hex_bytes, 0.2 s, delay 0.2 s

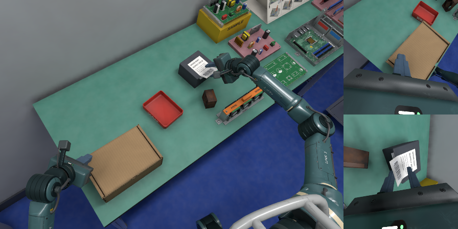R 239 868 664, -44 77 46, -53 -64 56, 34. L -197 817 254, 26 76 60, 92 0 -40, 0. Base. Camera 970, 8 89 46, 100 -9 0

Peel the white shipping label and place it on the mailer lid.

800800800800800800FFF800800800800800800FCA800800800
